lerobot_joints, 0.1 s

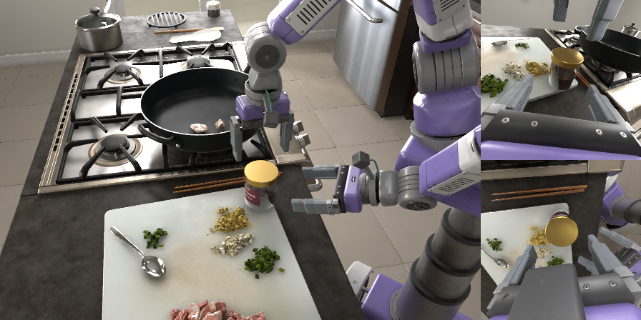R joints -22 25 -69 114 13 43 76, 328 -425 168, 0 0 -100, -79 61 0, 94. L joints -31 76 14 114 157 56 -27, 306 -328 88, 27 -92 -29, -96 -28 1, 94. Torso joints 340. Camera 894 -72 691, -62 -45 -64, -58 82 -1
{"right_j1.pos": -21.5, "right_j2.pos": 24.9, "right_j3.pos": -69.3, "right_j4.pos": 114.1, "right_j5.pos": 12.6, "right_j6.pos": 42.5, "right_j7.pos": 76.5, "right_grip.pos": 100, "left_j1.pos": -31.4, "left_j2.pos": 76.3, "left_j3.pos": 14.1, "left_j4.pos": 113.8, "left_j5.pos": 157.0, "left_j6.pos": 55.9, "left_j7.pos": -26.8, "left_grip.pos": 100, "t1.pos": 340.2}

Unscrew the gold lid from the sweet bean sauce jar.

{"right_j1.pos": -21.6, "right_j2.pos": 24.7, "right_j3.pos": -69.3, "right_j4.pos": 114.4, "right_j5.pos": 12.7, "right_j6.pos": 42.4, "right_j7.pos": 76.4, "right_grip.pos": 100, "left_j1.pos": -32.1, "left_j2.pos": 77.0, "left_j3.pos": 14.2, "left_j4.pos": 113.9, "left_j5.pos": 157.9, "left_j6.pos": 56.7, "left_j7.pos": -27.4, "left_grip.pos": 100, "t1.pos": 340.2}
